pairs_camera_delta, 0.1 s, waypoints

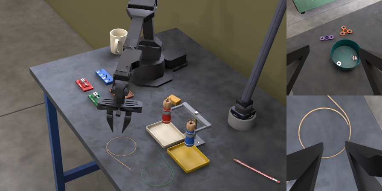R -88 116 1651, -10 90 43, -100 -9 -5, 30. L 465 214 1156, -79 53 32, 0 -52 85, 66. Camera 1123, 2 -81 -58

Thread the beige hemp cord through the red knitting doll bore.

R: position x=+0 y=+0 z=+0 | L: position x=+0 y=+0 z=+0 rotation rx=+0.0 ry=-0.1 rz=+0.1
